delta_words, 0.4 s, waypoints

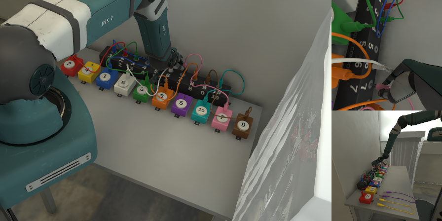R 145 832 966, 68 71 19, -26 -2 97, 2, tips 15 35 124, 16 58 126, 7 45 62. Base. Camera 1653, 7 75 66, 100 -9 0

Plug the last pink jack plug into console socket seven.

R down 8 near 1 tipaway 0 close 2t503525490i505474488m500500500 B500500500
